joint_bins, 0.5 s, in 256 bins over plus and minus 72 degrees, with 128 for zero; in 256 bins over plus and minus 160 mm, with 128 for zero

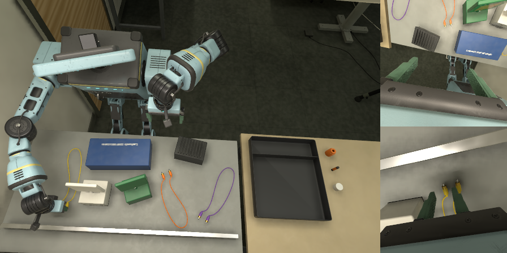R joints 116 12 -109 42 -75 78 -153, 669 -175 70, 0 1 -100, 3 -100 -1, 36. L joints 21 135 35 108 142 -96 37, 351 306 433, 0 0 -100, 0 -100 0, 110. Torso joints 424. Base. Camera 765 378 1234, -44 3 -90, -4 100 5

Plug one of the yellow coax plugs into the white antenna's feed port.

127 133 122 141 129 119 133 83 128 128 128 128 128 128 128 255 128 128 128 128
